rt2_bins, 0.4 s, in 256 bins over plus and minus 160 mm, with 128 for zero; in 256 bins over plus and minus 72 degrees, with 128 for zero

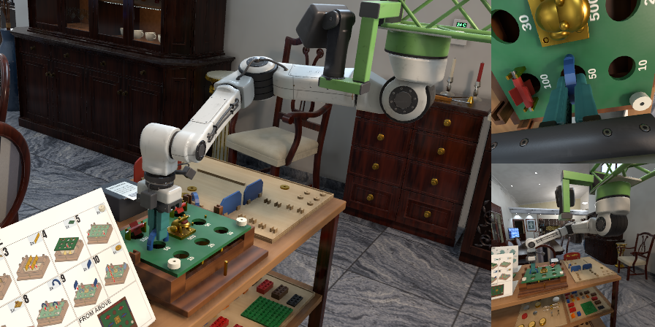R 738 404 117, 0 0 -100, -100 0 0, 11. Base. Camera -2 1268 720, 48 -80 -35, -84 -54 8

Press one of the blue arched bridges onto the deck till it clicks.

0 128 128 128 128 128 128 189 128 128 128
